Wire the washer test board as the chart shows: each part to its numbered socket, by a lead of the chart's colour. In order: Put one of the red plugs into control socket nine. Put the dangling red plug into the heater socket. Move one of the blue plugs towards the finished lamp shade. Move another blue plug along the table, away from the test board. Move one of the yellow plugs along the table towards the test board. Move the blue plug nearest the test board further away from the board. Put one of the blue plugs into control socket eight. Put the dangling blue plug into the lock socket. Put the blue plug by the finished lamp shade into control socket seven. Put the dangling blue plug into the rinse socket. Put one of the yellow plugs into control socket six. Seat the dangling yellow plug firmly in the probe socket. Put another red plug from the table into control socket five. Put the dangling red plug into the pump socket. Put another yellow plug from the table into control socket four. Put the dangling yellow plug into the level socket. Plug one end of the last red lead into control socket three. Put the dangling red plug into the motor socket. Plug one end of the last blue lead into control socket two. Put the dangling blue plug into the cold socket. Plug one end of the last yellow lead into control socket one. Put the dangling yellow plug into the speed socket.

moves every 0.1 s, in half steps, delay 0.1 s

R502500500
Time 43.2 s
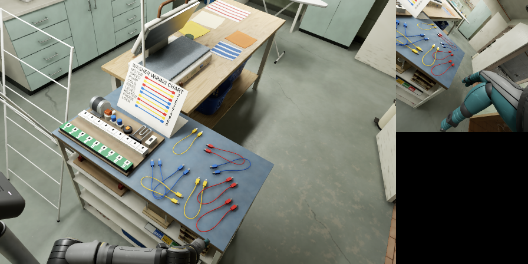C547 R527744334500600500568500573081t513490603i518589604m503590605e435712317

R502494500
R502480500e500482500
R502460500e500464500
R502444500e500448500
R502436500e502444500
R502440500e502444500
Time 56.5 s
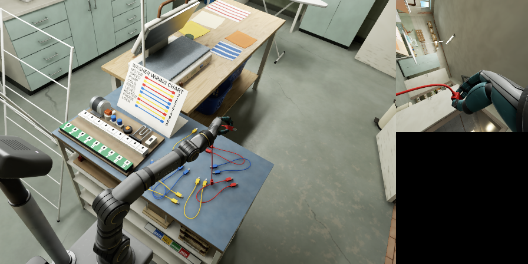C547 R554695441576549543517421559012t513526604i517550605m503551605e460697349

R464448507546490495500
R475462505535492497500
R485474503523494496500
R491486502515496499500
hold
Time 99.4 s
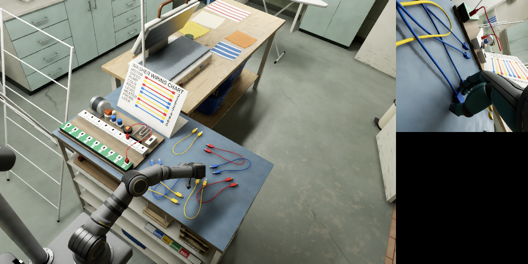C547 R521808460522594526423500564030t513517604i518558605m503561605e468739397

Rt499505500i500498501m500495500
Ri500497500
Rt500505500i500496500m500495500
Rt500504500i500495500m500495500
Rt500504500m500495500
Rt500504500i500495500m500495500
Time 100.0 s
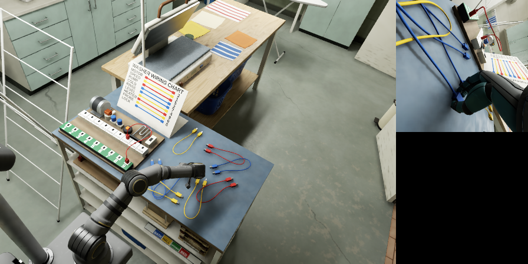C547 R521808460521594527423499564018t513524604i517555605m503554605e468739397

Rt500504500i500494500m500495500
Rt500499500i500493500m500500499
Ri500492499m500501499
Ri500491499
Rt500503499i500493499
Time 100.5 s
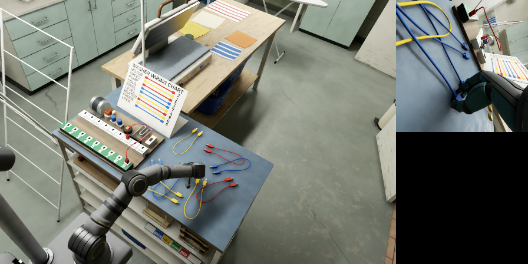C547 R521808460521594527423499564016t513523605i517551606m503552605e468739397

Rt501511497i500493497m500498499
Rt502517495i500489495m500495498
Rt502520494i500486494m500494498
Rt502518494i499485494
hold
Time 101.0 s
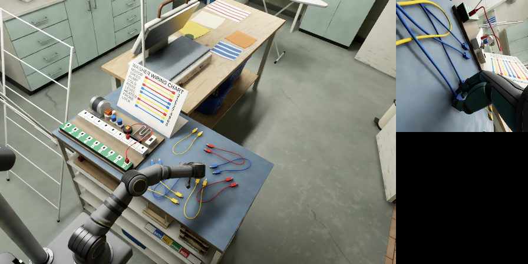C547 R521808460521594527423499564012t513526604i518550606m503551604e468739397

hold
hold
R504490499
R505474495
R507454487502502500500
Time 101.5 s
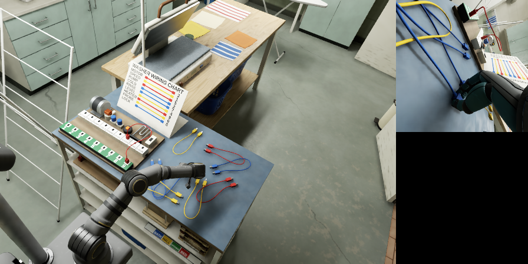C547 R521808460522594526423500564012t513526604i516550606m503551604e468739397

R509438473504504503500t501512496i501489496m501497499
R519428447507510507500
R531426416510516512500
R538426387514522513500
R540432369516524513500t502514496
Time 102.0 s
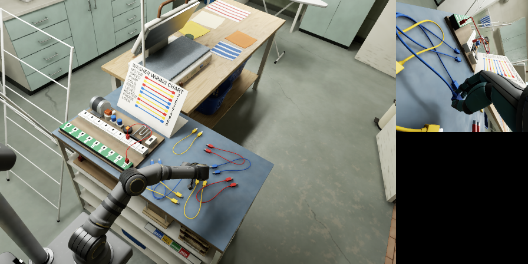C547 R524795451520594529427494569012t512525604i518549606m504551605e467731393

R538444359515528509500t502516495i499489496m500496498
R537458352513530507500t502518494i499487495m500495498
R536480348507534504500
R532502347502534502500i498487495e498466459
R529526351496536501500t503518494e502480470
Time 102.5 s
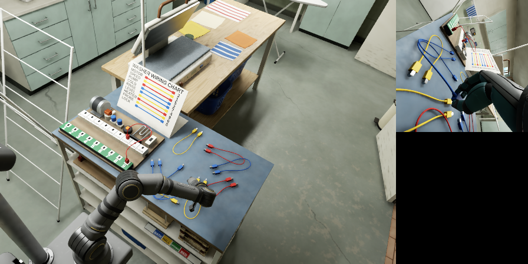C547 R532786422522592534444484581012t512525604i519549606m504551604e467718381

R526544356492536498500
R523556374488534498500
R517560391488528498500
R513562425490520498500
R507558453492512498500t502516495i500489496m500496499
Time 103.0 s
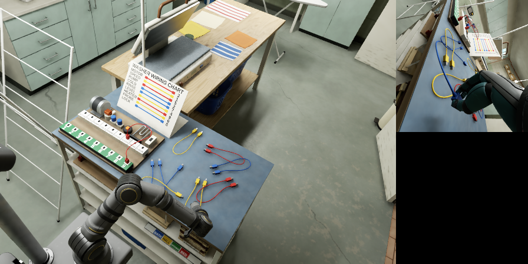C547 R537795395529593523464489592012t513525604i517550606m504551604e468716376

R504554478t502513496i500490497m500497499
R502548490
R501540496
R500532500
R500522500
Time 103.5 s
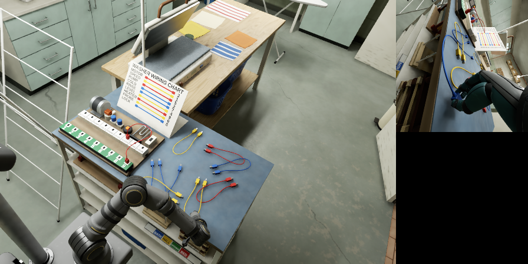C547 R537805391530593519467491594012t513525604i518550606m504551605e472719376

hold
hold
R500500502
hold
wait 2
Rt501510498i499492498m500497499
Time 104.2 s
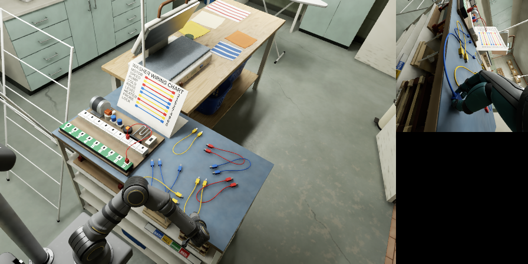C547 R537808391530593519467491594012t513525604i518550606m504551605e473721377

Rt500503499i500497499m500499499
Rt500499500i500501500m500501500
Rt500499500m500502500
Rt500499500i500502500m500502500
Rt500498500i500502500m500503500
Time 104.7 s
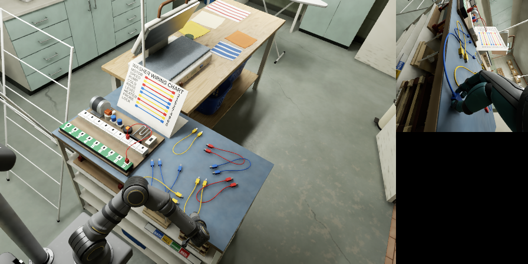C547 R537808391530593519467491594016t513523605i518551607m504552605e473721377

Rt500495499i500507499m500506500
Rt500493500i500510499m500507501
Rt500496500i500507499
Rt500499500m500503500
Ri499500500
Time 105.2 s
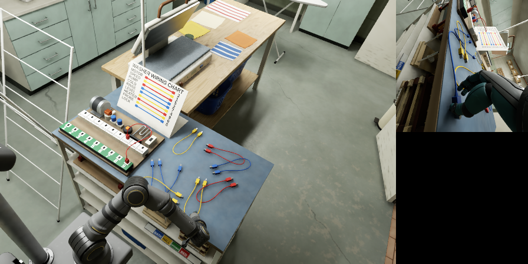C547 R537808391530593519467491594030t513518604i518561605m503560605e473721377

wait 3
R500498500
R500490500
R500478500
R500462500
R500448500
R500432500
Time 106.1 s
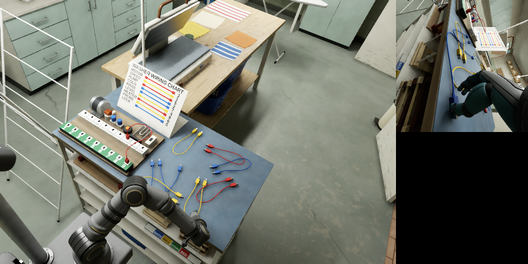C547 R537805391530593519467491594030t513518604i517560605m503561605e472719376

R500424500
R500428500
R500440500
R502458500
R502472500
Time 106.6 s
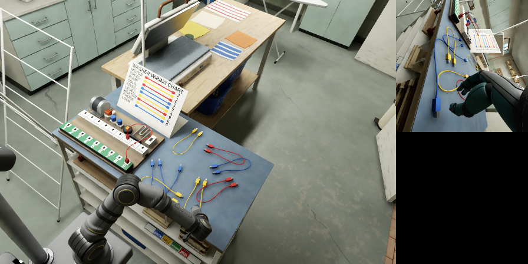C547 R537791391531593519467491594030t513518604i517560605m503561605e467713374

R502484500
hold
hold
hold
B501500500
B509501500
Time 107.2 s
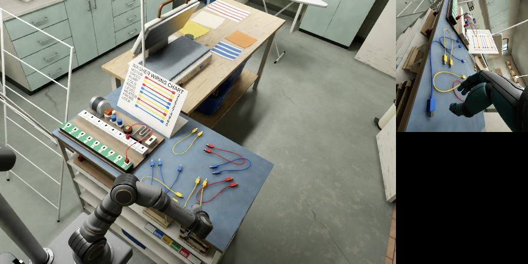C547 R537788391530593519467491594030t513518604i517560605m503561605e466712373

B522502500
B531503500
B528503500
hold
hold
